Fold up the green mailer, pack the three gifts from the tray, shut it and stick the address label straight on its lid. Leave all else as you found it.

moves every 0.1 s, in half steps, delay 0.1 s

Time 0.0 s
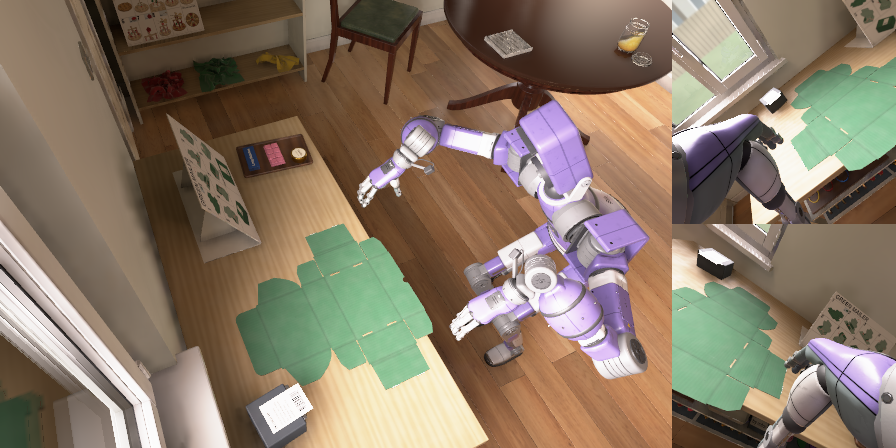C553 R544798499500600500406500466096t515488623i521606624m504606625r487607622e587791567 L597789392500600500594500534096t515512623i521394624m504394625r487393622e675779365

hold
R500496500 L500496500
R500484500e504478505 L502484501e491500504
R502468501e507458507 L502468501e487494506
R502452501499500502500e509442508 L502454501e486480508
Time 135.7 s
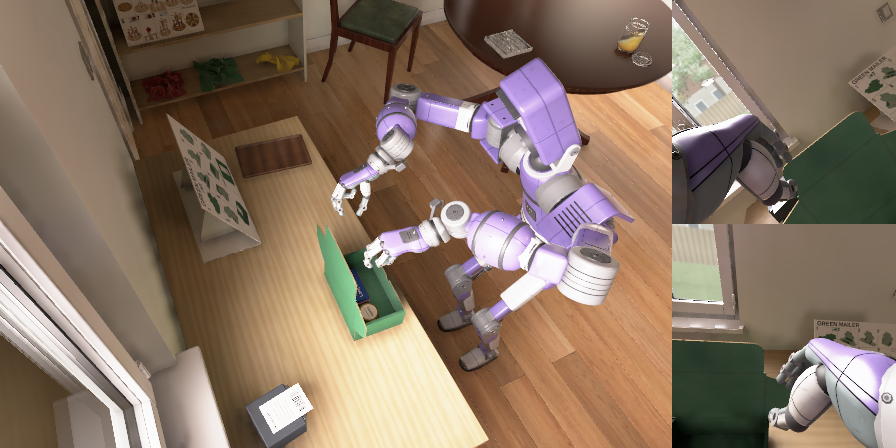C553 R517776468491586449401488497035t515522624i524572625m506572625r490540566e562758564 L531759418458590487586544524025t515473624i523434625m506433625r490460566e632712379

R466512509488512497500 L460498511500492504500t500502500i500498500m500499500r500500501e439614492
R474512505490510496500 L487504494r500500501e473576490
R476508504492508497500 Lm500497501r500500502
R480508506492506497500 L503500499499500502500t500502501
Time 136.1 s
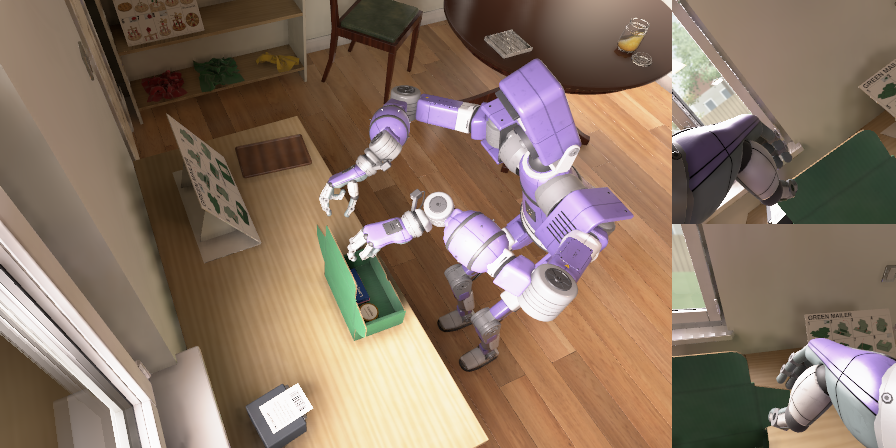C553 R509779469489581442401491507035t515522624i524572625m506572625r490540566e563761565 L523758420456589485584546528026t515474624i523432625m506432625r490460566e618731380

R488506504
L500500500
hold
hold
hold
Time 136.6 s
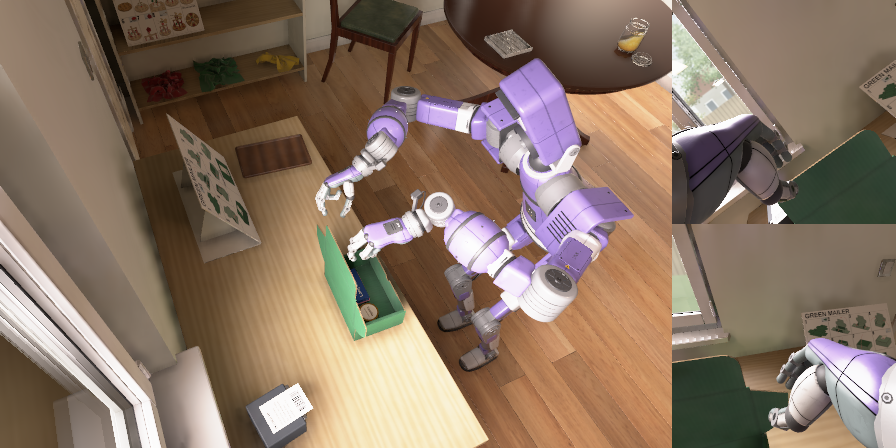C553 R508779470489580441401492508035t515522624i524572625m506572625r490540566e563762566 L523758420456588484584547528027t515474624i523432625m506432625r490460566e618731380

R500500500500502500500 L501498494497500501500
L505494480494498501500
L510488461492494502500e521484489
L516482444487492502500e534474483
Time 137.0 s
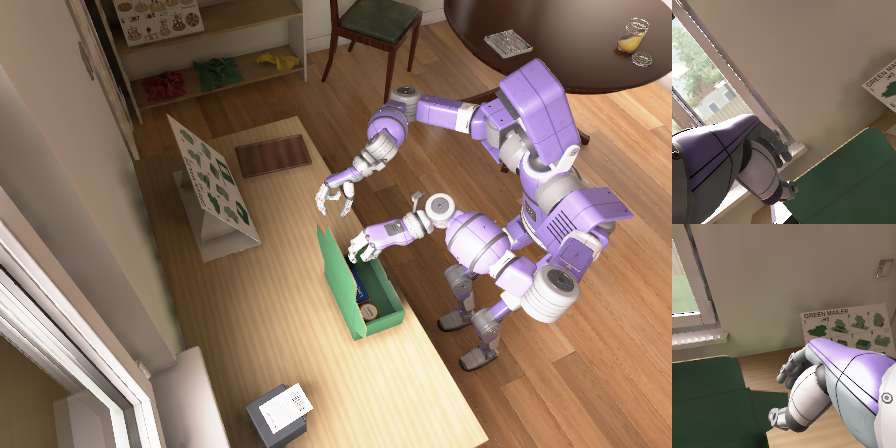C553 R508779470488580441401492509035t515522624i524572625m506572625r490540566e563762565 L524757416455587480583549528027t515474624i523432625m506432625r490460566e621729378

L524476428483490501500e544464483
L533470410481488500500e556464478
L543466397479486499500e566462477
R500498500 L554464387479482499500e577466475
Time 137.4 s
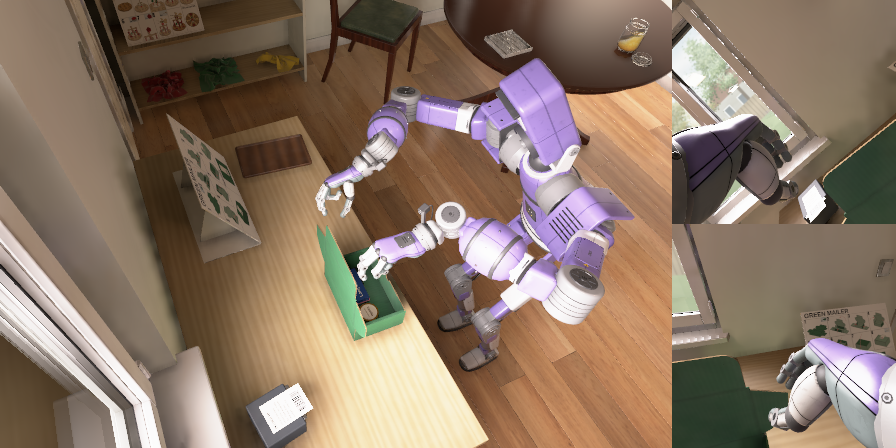C553 R508779470488580441401492509035t515522624i524572625m506572625r490540566e563762566 L531751398457584466580553528027t515474624i523432625m506432625r490460566e632722374

L566464379479480499500e586468476
L580466371482478498500e597474476
L592470371485478498500e605482478
L597482379489478498500e606496481
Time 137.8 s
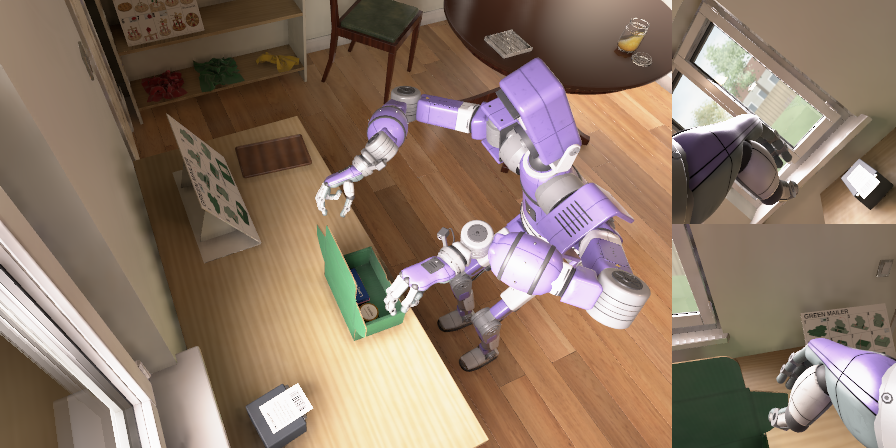C553 R508779470488580441401492509035t515522624i524572625m506572625r490540566e563762566 L544744374463579451577556531027t515474624i523432625m506432625r490460566e646718370

L604492386495478497500e608510482
L605506400499480497500e606524486
L602522415505484496500e602538488
L591538437511490497500e589554489
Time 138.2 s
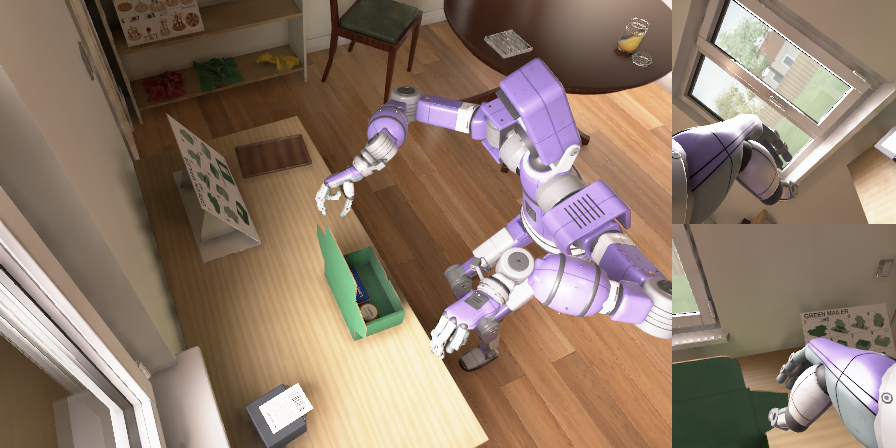C553 R508779470488580441401492509035t515522624i524572625m506572625r490540566e563762565 L569745349472578444572555541027t515474624i523432625m506432625r490460566e673722366

L579548457514494500500e578562492
L560558479516498501500e564572492
L540562499518504502500e544578494
L522562518518510502500e528576496
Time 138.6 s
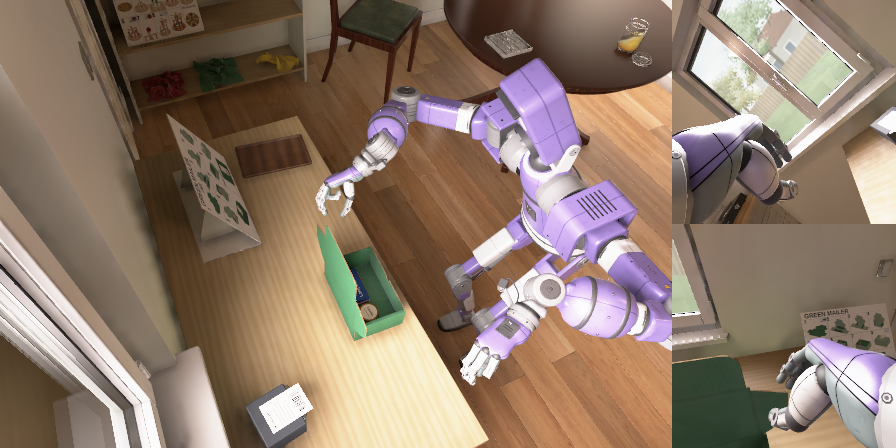C553 R508779470488580441401492509035t515522624i524572625m506572625r490540566e563762566 L581754344472583452571551548027t515474624i523432625m506432625r490460566e685733364

L504560535518514502500e518576494
Re500502500 L490554550517518503500e502576497
L481544557516520505500e492570497
L473530563512522507500e482562498
